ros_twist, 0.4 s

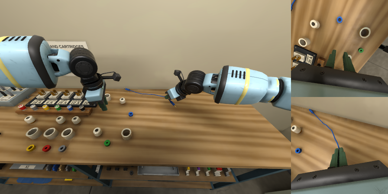R 628 -128 82, 49 33 -81, 54 -84 -2, 2. L 503 186 140, 10 0 -100, -98 -18 -9, 23. Base. Head 0 42. Camera 192 0 471, 74 0 -67, 0 -100 0

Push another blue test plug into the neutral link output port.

right_twist: {linear: {x: -0.166, y: 0.034, z: 0.002}, angular: {x: -0.07, y: 0.13, z: -0.37}}
right_gripper: {position: 0.000}
left_twist: {linear: {x: 0.110, y: -0.048, z: -0.009}, angular: {x: 0.29, y: -0.05, z: -0.64}}
left_gripper: {position: 0.023}
cmd_vel: {linear: {x: 0.000, y: 0.000}, angular: {z: 0.000}}
head: {pan: 0.00, tilt: 0.00}
